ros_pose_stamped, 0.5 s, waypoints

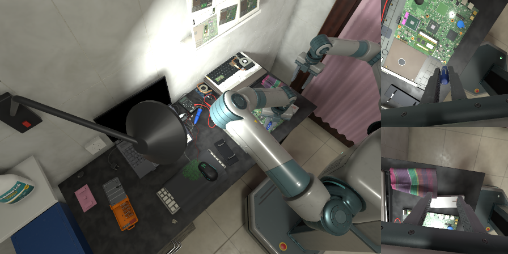R 497 -347 147, 0 0 -100, -100 1 0, 60. L 433 -33 118, 0 0 -100, -80 -60 0, 19. Base. Camera 252 577 1131, 39 -27 -88, -65 -76 -5
right_pose: {position: {x: 0.4967, y: -0.3475, z: 0.1474}, orientation: {x: 0.703, y: -0.711, z: 0.000, w: 0.001}}
right_gripper: {position: 0.0601}
left_pose: {position: {x: 0.4333, y: -0.0334, z: 0.1184}, orientation: {x: 0.894, y: -0.448, z: 0.001, w: 0.001}}
left_gripper: {position: 0.0191}
base: {forward: 0.0000, left: 0.0000, turn_left: 0.000}

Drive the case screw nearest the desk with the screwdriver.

right_pose: {position: {x: 0.4968, y: -0.3473, z: 0.1477}, orientation: {x: 0.703, y: -0.711, z: 0.000, w: 0.001}}
left_pose: {position: {x: 0.4302, y: -0.0323, z: 0.1166}, orientation: {x: 0.635, y: -0.773, z: -0.001, w: 0.002}}
left_gripper: {position: 0.0000}
base: {forward: 0.0002, left: -0.0004, turn_left: 0.001}
